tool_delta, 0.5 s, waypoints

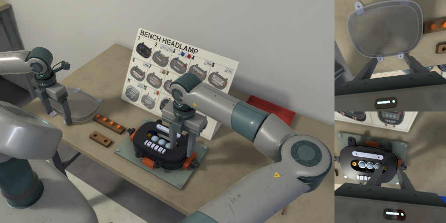R 61 773 618, 0 100 0, 84 0 -54, 52. L -408 826 813, 1 100 0, 84 -1 -54, 98. Camera 840, 1 70 72, 100 -2 0

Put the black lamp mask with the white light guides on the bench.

R499502497500500501500 L500500500500500500490
